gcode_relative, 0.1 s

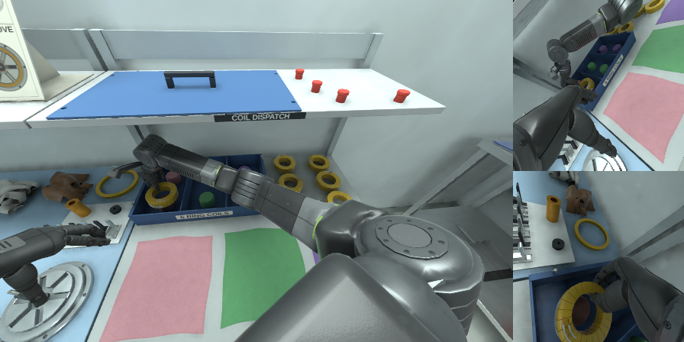R 630 19 82, -10 4 -99, 95 29 -8, 14, tips 15 32 124, 21 61 126, 5 60 125, -12 56 122, -28 56 110. L 371 184 203, 0 0 -100, -53 85 0, 96, tips 15 12 123, 21 -106 124, 4 -106 125, -13 -107 122, -28 -104 102. Base. Head -35 44. Camera 78 -46 592, 56 -42 -71, -58 -82 2

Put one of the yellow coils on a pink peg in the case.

T1 G91 G1 X0.0 Y0.0 Z0.0 A0.0 B0.0 C0.0 S0.4
